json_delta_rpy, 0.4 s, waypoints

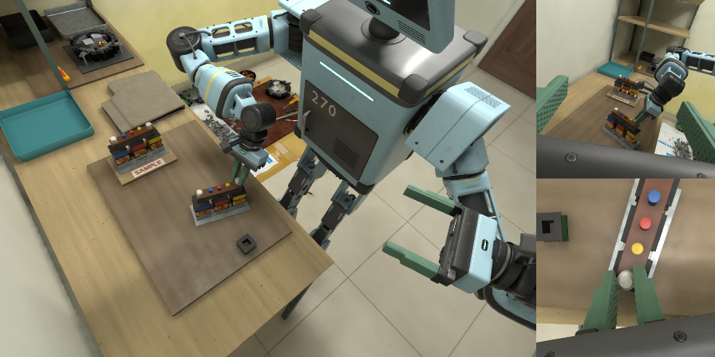R 357 -88 971, 34 7 -94, 21 -98 0, 17. L 343 313 1305, 33 -94 -7, -94 -33 -1, 110. Base. Camera 683 326 1709, -44 -40 -81, -76 64 10

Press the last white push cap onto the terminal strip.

{"right": {"position": {"x": 0.1, "y": -0.3, "z": -10.4}, "rotation": {"roll": 0.0, "pitch": -0.1, "yaw": 0.0}, "grip": 0.08}, "base": {"forward": -0.2, "left": -0.2, "turn_left": 0.0}}
